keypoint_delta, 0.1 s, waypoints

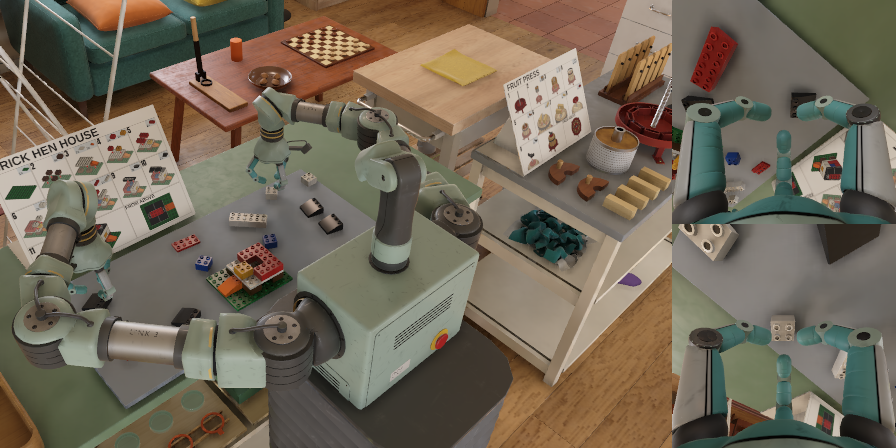R -113 1067 1401, 0 100 0, -47 0 -88, 32, tips 0 -24 132, 21 12 132, -21 12 132. L -446 1014 937, 0 100 0, -95 0 -31, 32, tips 0 24 132, 21 -12 132, -20 -12 132. Base. Camera 1965, 4 65 76, 100 -6 0

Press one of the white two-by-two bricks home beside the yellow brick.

R499502501498501496502501504t500499500i501500500m499501500 L500500500504499502496499499t500500500i499500500m500500500 B500500501
